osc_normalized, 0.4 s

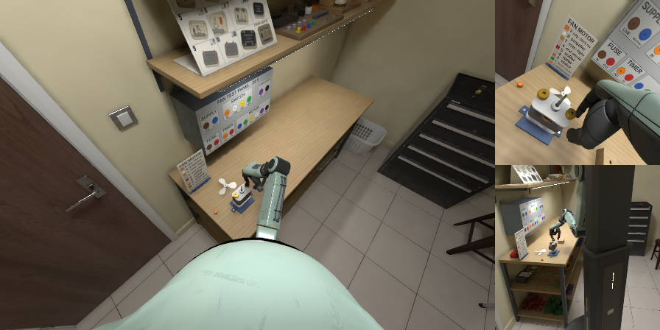R 620 31 140, 0 0 -100, 62 79 0, 15, tips 20 32 149, 20 80 150, 8 52 89, -13 49 80. Base. Head 5 52. Camera 105 7 956, 61 5 -79, 9 -100 0

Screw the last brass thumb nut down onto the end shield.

[-0.025, 0.111, 0.000, 0.003, -0.004, 0.477, 0.78, 0.000, 0.000, 0.000, 0.001, -0.008, 0.000, 0.000, 0.000, 0.000, 0.000, 0.000, 0.000, 0.000, 0.000, -0.001, 0.000, 0.000]
